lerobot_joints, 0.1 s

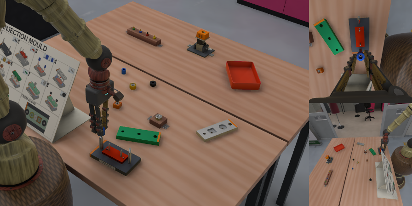R joints 0 -11 27 130 -1 35 -108, 353 -3 121, -1 -1 -100, -95 -31 1, 26. Torso joints 236. Base. Camera -245 -981 1100, 52 60 -61, 78 -62 5
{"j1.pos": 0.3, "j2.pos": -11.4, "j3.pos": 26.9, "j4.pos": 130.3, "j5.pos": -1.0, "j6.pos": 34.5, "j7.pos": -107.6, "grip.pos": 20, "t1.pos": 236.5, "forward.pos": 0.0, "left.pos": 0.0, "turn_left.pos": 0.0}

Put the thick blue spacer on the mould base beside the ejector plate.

{"j1.pos": 0.1, "j2.pos": -10.4, "j3.pos": 28.1, "j4.pos": 130.2, "j5.pos": -1.1, "j6.pos": 32.2, "j7.pos": -107.4, "grip.pos": 0, "t1.pos": 236.5, "forward.pos": 0.2, "left.pos": 0.2, "turn_left.pos": 0.0}
